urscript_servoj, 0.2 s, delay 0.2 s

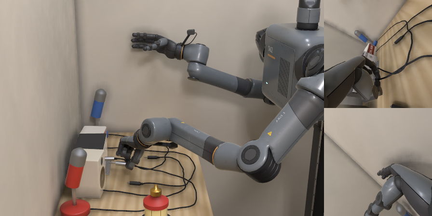R joints -24 32 14 135 -29 -33 144, 494 -430 392, 97 24 3, 23 -96 16, 96, tips 17 -13 122, 29 106 124, 6 107 125, -18 107 121. L joints 37 16 -56 86 31 -43 -16, 585 -122 41, 38 -5 -92, -24 96 -15, 0, tips 17 -36 108, 25 -54 108, 6 -45 63, -14 -43 57. Torso joints 682. Camera 693 1315 735, -15 -93 -32, -99 16 0
servoj([-0.4130, 0.5520, 0.2494, 2.3509, -0.5110, -0.5674, 2.5147]) # right
rq_move(0) # right
set_thumb([0.017, -0.013, 0.122]) # right
set_index([0.029, 0.106, 0.124]) # right
set_middle([0.006, 0.107, 0.125]) # right
set_ring([-0.018, 0.107, 0.121]) # right
servoj([0.6542, 0.2757, -0.9813, 1.5016, 0.5438, -0.7535, -0.2844]) # left
rq_move(255) # left
set_thumb([0.017, -0.036, 0.108]) # left
set_index([0.025, -0.054, 0.108]) # left
set_middle([0.006, -0.045, 0.063]) # left
set_ring([-0.014, -0.043, 0.057]) # left
set_torso([0.682])

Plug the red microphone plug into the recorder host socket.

servoj([0.6824, 0.2473, -0.9652, 1.4575, 0.5736, -0.8040, -0.2473]) # left
rq_move(254) # left
set_thumb([0.018, -0.041, 0.106]) # left
set_index([0.025, -0.049, 0.106]) # left
set_middle([0.006, -0.045, 0.064]) # left
set_ring([-0.013, -0.042, 0.057]) # left
